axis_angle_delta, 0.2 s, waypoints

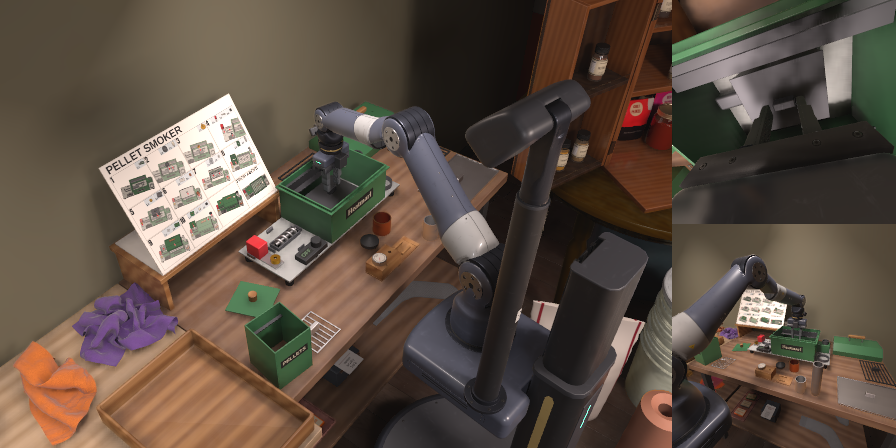R 666 -109 123, -1 1 -100, 12 -99 -1, 37. Base. Camera -396 919 1278, 53 -52 -66, -71 -71 -1

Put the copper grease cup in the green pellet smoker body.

position: -1.2 -0.5 4.5; rotation: -0.03 -1.00 0.00 1.1; gripper: 6.6
base: 0.0 0.0 0.0
